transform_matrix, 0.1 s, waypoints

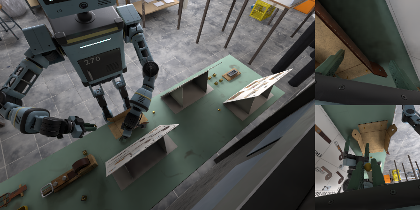R 453 -202 1014, -2 65 -76, -99 -13 -9, 17. L 493 -49 834, -15 -23 -96, 77 -64 3, 95. Base. Camera 932 -102 1795, -46 30 -83, 50 86 3
right matrix: 0.159 -0.987 -0.018 0.453 -0.750 -0.132 0.648 -0.202 -0.642 -0.090 -0.761 1.014; gripper: 0.017
left matrix: 0.617 0.772 -0.154 0.493 0.738 -0.636 -0.228 -0.049 -0.274 0.027 -0.961 0.834; gripper: 0.095
base: 0.000 0.000 0.000

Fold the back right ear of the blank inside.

right matrix: 0.150 -0.989 -0.018 0.453 -0.753 -0.126 0.646 -0.202 -0.640 -0.083 -0.763 1.015; gripper: 0.000
left matrix: 0.622 0.768 -0.152 0.490 0.732 -0.640 -0.233 -0.049 -0.276 0.034 -0.960 0.811
